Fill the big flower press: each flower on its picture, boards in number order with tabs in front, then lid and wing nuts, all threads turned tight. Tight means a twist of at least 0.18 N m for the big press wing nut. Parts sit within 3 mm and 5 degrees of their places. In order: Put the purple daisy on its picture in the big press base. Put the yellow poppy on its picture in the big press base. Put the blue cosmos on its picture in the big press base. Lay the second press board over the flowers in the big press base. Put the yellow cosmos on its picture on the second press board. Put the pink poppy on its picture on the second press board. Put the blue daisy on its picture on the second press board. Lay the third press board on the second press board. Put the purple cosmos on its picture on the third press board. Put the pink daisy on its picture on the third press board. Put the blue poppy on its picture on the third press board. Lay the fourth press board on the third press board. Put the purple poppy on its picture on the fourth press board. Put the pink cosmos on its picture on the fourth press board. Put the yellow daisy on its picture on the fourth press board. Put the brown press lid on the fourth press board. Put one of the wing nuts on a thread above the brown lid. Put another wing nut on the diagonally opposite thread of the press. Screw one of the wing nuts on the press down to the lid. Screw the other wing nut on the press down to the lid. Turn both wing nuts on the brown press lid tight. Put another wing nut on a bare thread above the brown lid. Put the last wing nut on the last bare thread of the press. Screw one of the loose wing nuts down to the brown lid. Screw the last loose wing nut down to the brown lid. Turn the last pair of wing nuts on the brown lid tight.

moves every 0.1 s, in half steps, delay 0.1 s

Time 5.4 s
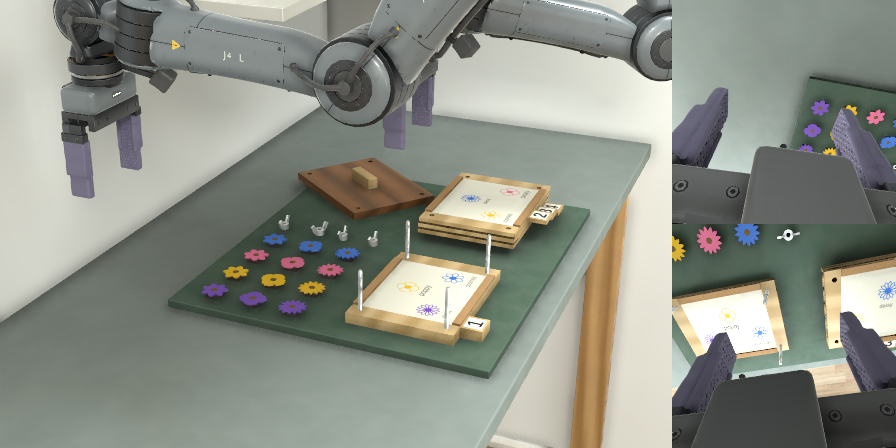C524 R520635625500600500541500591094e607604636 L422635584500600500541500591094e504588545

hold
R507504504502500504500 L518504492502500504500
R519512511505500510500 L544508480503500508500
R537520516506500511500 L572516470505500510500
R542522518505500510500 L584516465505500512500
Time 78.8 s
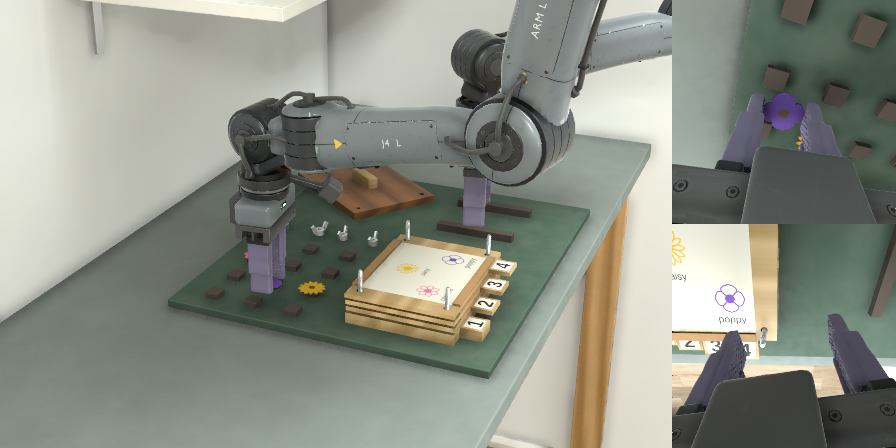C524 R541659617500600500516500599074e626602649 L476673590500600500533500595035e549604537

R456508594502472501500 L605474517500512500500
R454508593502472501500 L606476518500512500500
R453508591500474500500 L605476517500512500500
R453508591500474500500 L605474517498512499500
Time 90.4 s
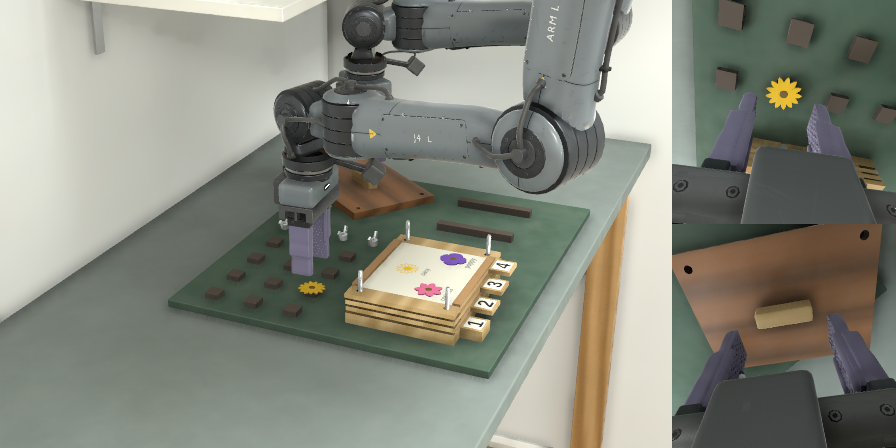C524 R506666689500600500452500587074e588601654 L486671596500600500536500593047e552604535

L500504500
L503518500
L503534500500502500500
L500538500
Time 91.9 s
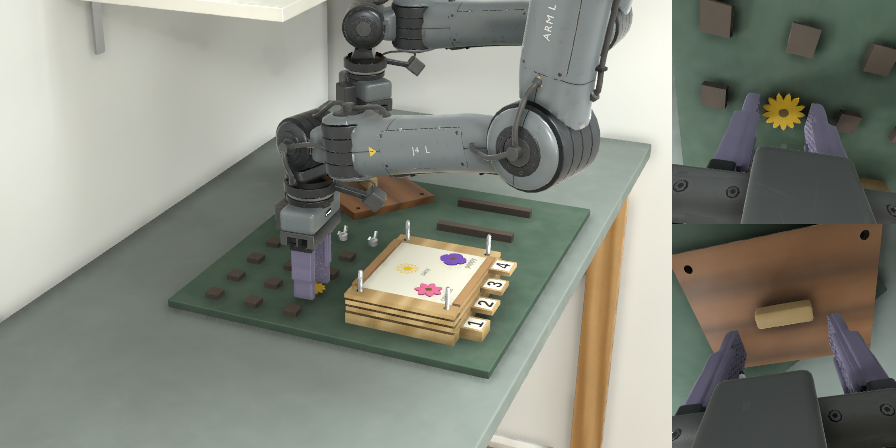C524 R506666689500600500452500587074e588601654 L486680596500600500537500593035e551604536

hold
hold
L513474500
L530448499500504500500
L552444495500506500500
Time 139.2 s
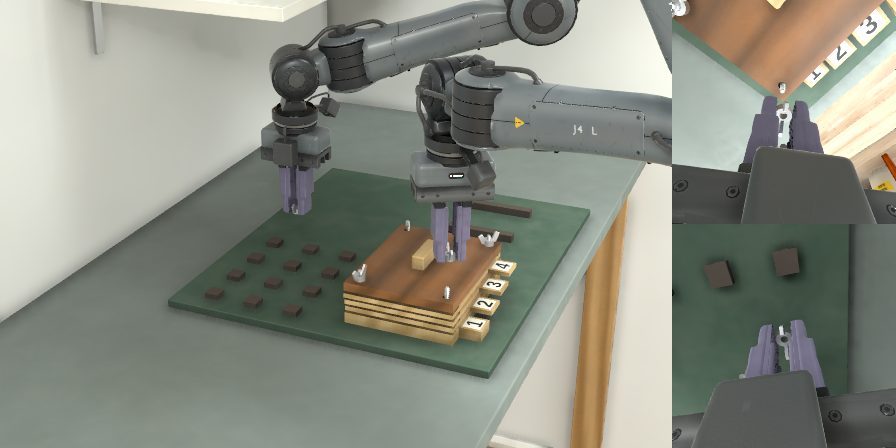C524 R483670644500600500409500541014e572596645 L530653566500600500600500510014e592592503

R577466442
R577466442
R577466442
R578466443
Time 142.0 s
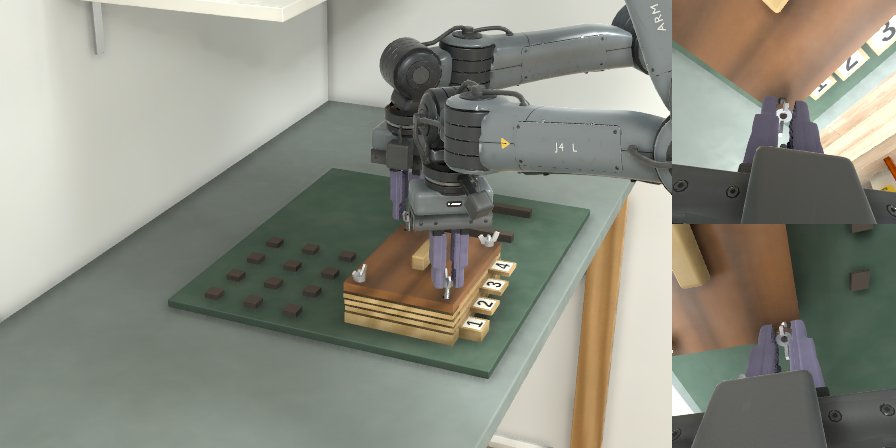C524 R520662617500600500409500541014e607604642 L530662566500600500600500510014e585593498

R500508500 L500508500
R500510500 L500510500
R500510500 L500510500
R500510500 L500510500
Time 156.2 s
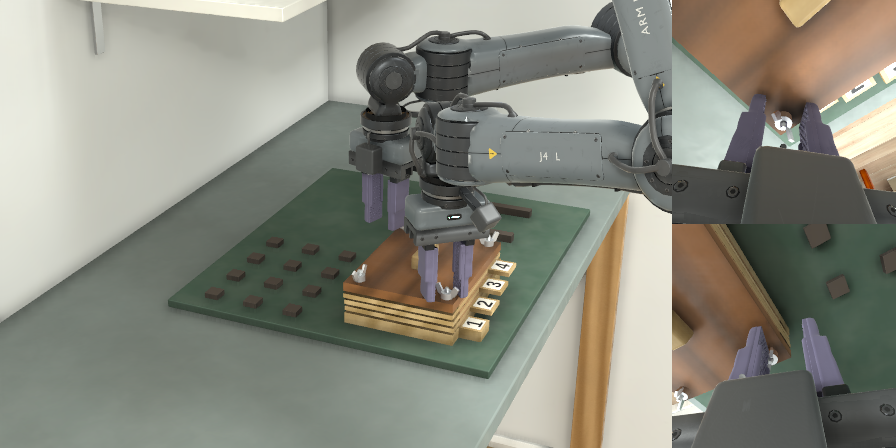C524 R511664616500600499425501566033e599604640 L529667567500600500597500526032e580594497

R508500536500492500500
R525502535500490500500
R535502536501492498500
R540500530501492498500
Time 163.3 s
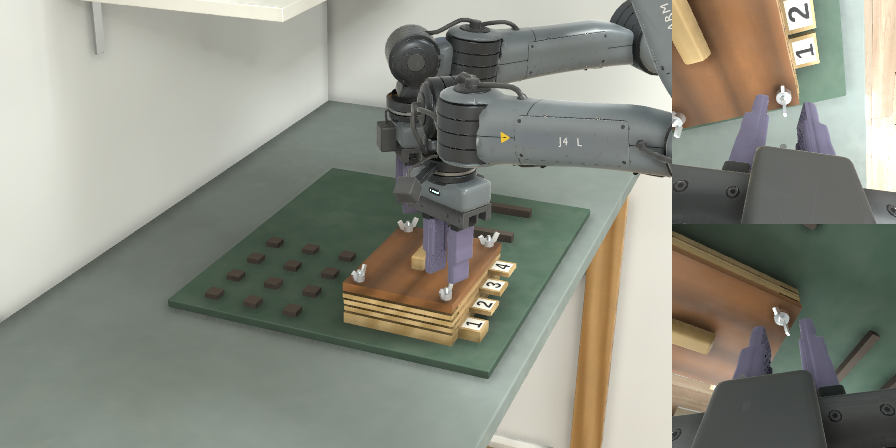C524 R521658617500600499481501598028e606604644 L529659565500600499565499424028e589593504

Le493490468
hold
Le491494479
R503498503500500500540 L498496499502500501540
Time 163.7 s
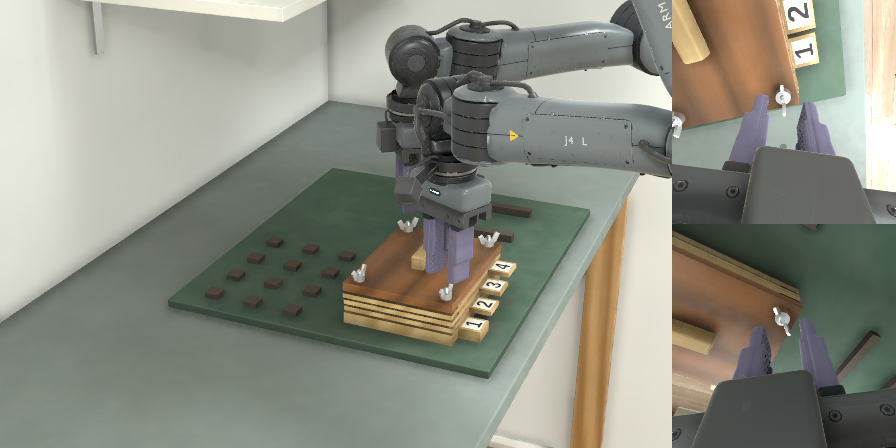C524 R521658617500600499481501598028e606604644 L529659565500600500565500424028e588592499

R524480512500500500540 L486476483500500500540e520494504
R552460526500500500540 L468452467500498500540
R572462539500500500540 L456454454500498500540
R582476542500500500540 L446470443
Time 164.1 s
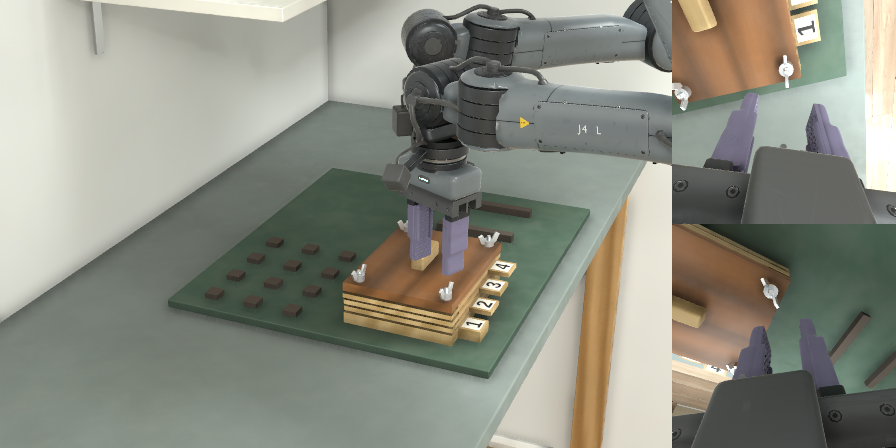C524 R530652622500600499481501598038e616604650 L523651559500600500566500425059e596590505

R584484544501500498532 L449480446
R581488544 L459484456
R571490537500500500500 L475492473
R559490530 L492498491
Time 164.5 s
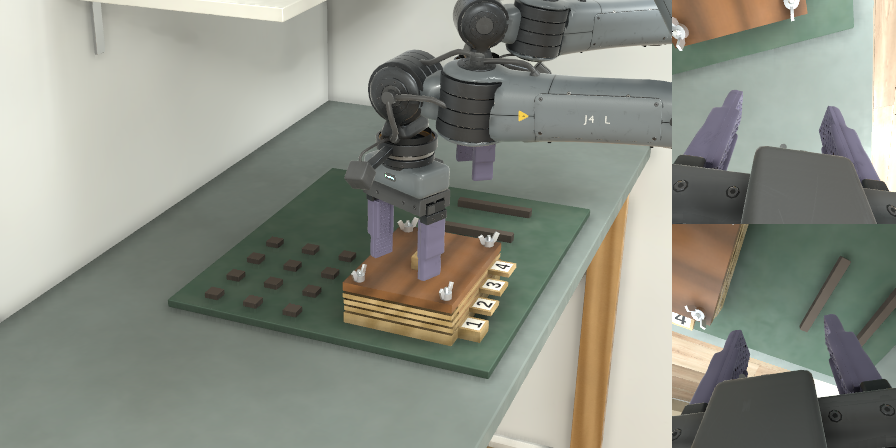C524 R548649632500600499481500598068e634599656 L515648549500600500566500425070e600592519

R535494517
hold
hold
hold
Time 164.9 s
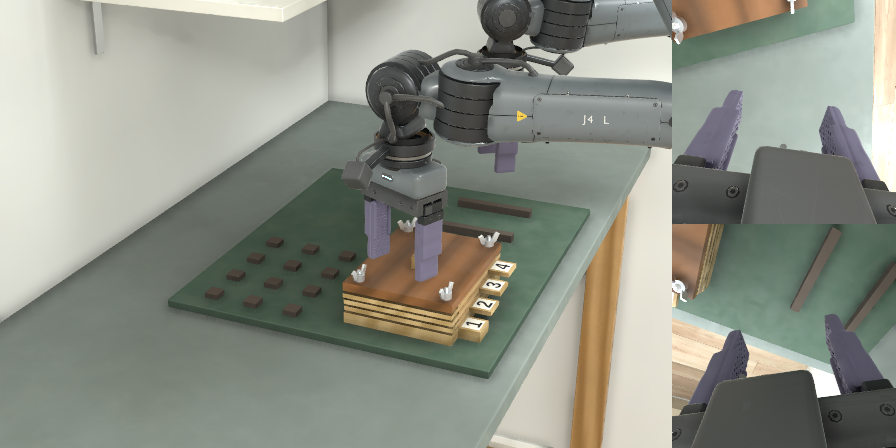C524 R552648634500600499481500598070e639597657 L514648549500600500566500425070e599592518

L500500500
hold
hold
hold
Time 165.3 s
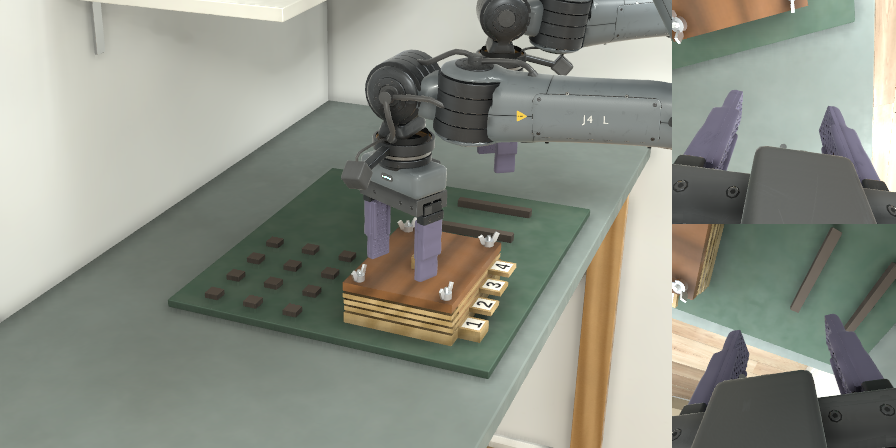C524 R552648634500600500481500598070e639597657 L514648549500600500566500425070e599592518

hold
hold
hold
hold
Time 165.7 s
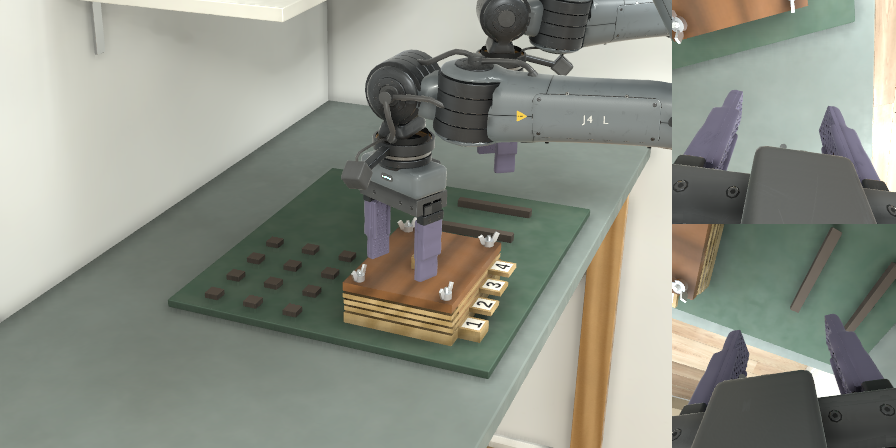C524 R552648634500600500481500598070e639597657 L514648549500600500566500425070e599592518

done
